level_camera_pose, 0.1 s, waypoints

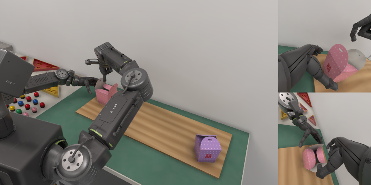R -152 567 956, 5 100 -7, -17 8 98, 37, tips 13 5 95, 12 73 96, 5 36 63, -9 33 56, -18 33 50. L -197 662 1009, 78 42 -46, -50 0 -86, 81, tips 13 19 99, 18 -98 100, 3 -98 100, -11 -99 97, -23 -93 82. Base. Camera 734, 3 56 83, 100 -5 0
R462642489505600493483508598037t500500500i500500500m500500500r500500500l500500500 L451666502578542454450500414081t500500500i500500500m500500500r500500500l500500500 B500500500

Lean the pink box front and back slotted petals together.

R463642490505600495462506592037 L440659506579542455451500413081l500498499
